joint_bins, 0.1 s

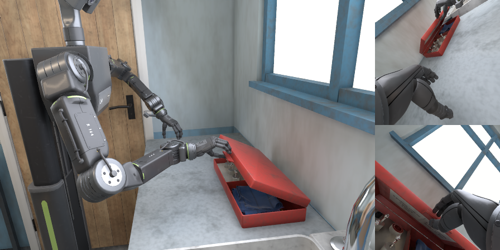R joints 18 31 -57 104 -62 -56 94, 548 -104 153, 82 0 -58, 58 0 82, 13, tips 13 26 104, 17 52 106, 3 52 106, -10 53 102, -23 54 91. L joints 43 86 -87 127 30 -21 38, 359 278 97, 4 -3 -100, -82 57 -5, 72, tips 13 3 104, 17 -82 105, 4 -82 105, -10 -82 102, -24 -82 89. Torso joints 811. Base. Camera 348 -926 514, 8 96 -28, 99 -9 -5

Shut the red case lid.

126 127 127 125 122 128 134 33 128 128 128 128 128 128 128 128 128 128 128 128 128 128 128 128 128 128 128 128 128 128 229 128 128 128 128 128 128 128 128 128 128 128 128 128 128 128 128 128 128 128
